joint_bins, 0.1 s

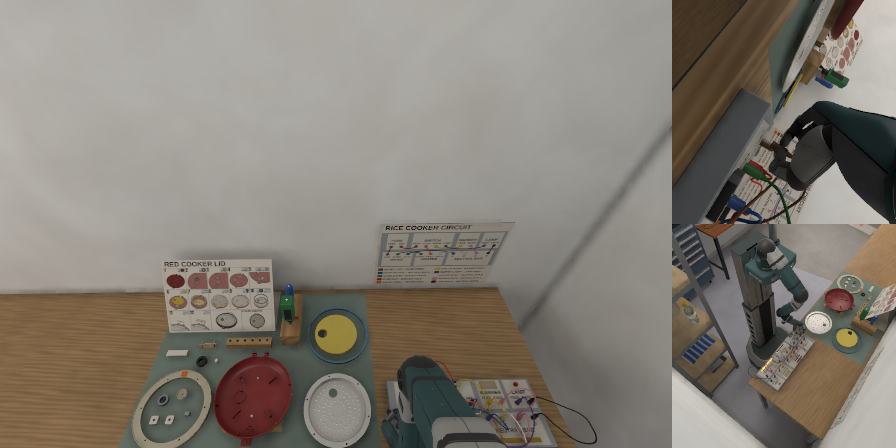R joints -6 124 90 -110 -80, 378 3 61, 81 -51 -30, 53 85 0, 1, tips 19 34 108, 19 55 109, 7 46 62. Torso joints 990. Base. Camera 24 182 1150, 74 8 -66, 10 -99 0

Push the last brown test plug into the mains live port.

128 129 127 128 128 0 128 128 128 128 128 128 128 128 128 128 128 128 128
